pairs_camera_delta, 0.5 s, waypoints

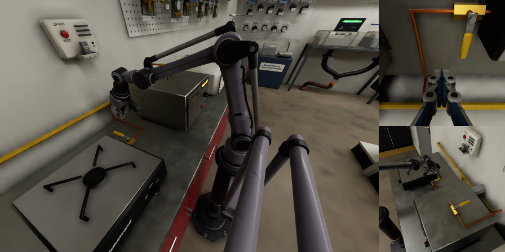R -348 -53 643, -39 57 72, -44 58 -69, 0. Camera 535, 0 -76 -65

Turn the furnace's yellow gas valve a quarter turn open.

position x=+95 y=-161 z=-10 rotation rx=-0.1 ry=+0.4 rz=-0.1
